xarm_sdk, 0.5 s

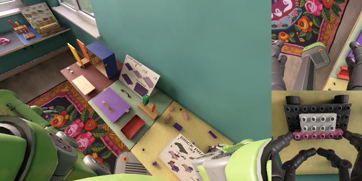R 220 -609 52, 0 1 -100, 63 77 1, 96, tips 19 -53 146, 18 59 145, -18 7 140, -18 -8 140. L 269 550 329, 0 0 -100, 90 -44 0, 126, tips 18 74 147, 18 -74 147, -18 -74 147, -18 74 147. Base. Camera 103 5 955, 56 4 -82, 8 -100 0
right.set_servo_cartesian([220.1, -608.8, 51.9, 179.5, -0.1, 140.6])
right.set_gripper_position(647)
right.move_thumb(18.9, -52.7, 145.6)
right.move_index(18.4, 59.2, 145.3)
right.move_middle(-18.4, 7.4, 140.2)
right.move_ring(-18.4, -8.3, 140.2)
left.set_servo_cartesian([268.5, 549.9, 328.6, -180.0, 0.1, 63.9])
left.set_gripper_position(850)
left.move_thumb(18.4, 74.0, 146.6)
left.move_index(18.4, -74.1, 146.5)
left.move_middle(-18.4, -74.1, 146.5)
left.move_ring(-18.4, 74.1, 146.5)
base.move(0.0, 0.0, 0.0)

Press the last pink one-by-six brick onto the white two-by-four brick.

right.set_servo_cartesian([228.0, -599.0, 84.1, 179.6, 0.0, 145.5])
right.set_gripper_position(729)
right.move_thumb(18.9, -59.2, 147.0)
right.move_index(18.4, 65.8, 146.3)
right.move_middle(-18.4, 51.0, 146.4)
right.move_ring(-18.4, -51.0, 146.6)
left.set_servo_cartesian([268.6, 549.6, 328.5, -180.0, 0.1, 63.9])
base.move(-0.1, 0.0, 0.0)
